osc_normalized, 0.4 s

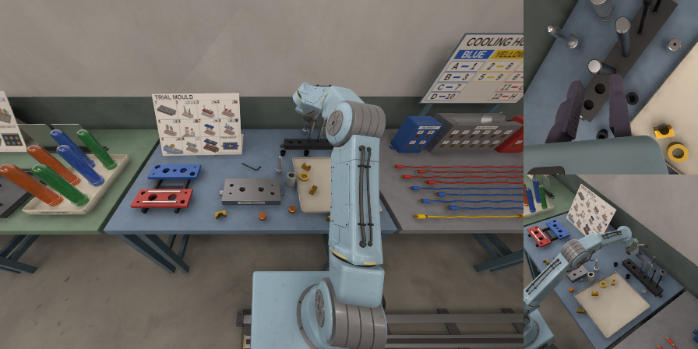R 782 -70 182, 47 -44 -77, -70 -72 -1, 30. Base. Head 0 47. Camera 19 185 616, 68 0 -73, 0 -100 0

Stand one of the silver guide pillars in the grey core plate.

[0.102, -0.088, -0.160, -0.013, 0.003, 0.000, 0.17, 0.000, 0.000, 0.000, 0.000, 0.000]
